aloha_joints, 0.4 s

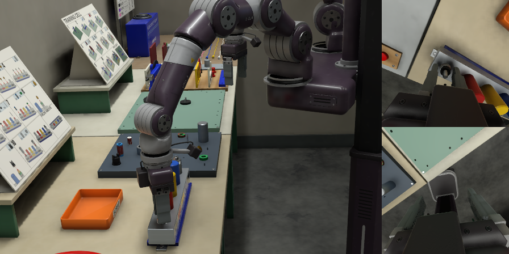R joints -20 11 30 113 0 26 20, 351 -80 155, 0 0 -100, 0 -100 0, 94. L joints 76 52 23 66 0 40 -31, 178 661 50, -1 -1 -100, 70 -72 0, 33. Torso joints 803. Base. Camera -443 1526 648, 49 -80 -35, -86 -50 -6
[1.324, 0.903, 0.396, 1.152, -0.006, 0.695, -0.547, 0.35, -0.352, 0.193, 0.522, 1.976, 0.001, 0.452, 0.352, 1.00, 0.803, 0.000, 0.000, 0.000]

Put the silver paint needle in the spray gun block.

[1.324, 0.893, 0.395, 1.157, -0.006, 0.700, -0.547, 0.35, -0.352, 0.193, 0.522, 1.976, 0.001, 0.452, 0.352, 1.00, 0.803, 0.000, 0.000, 0.000]
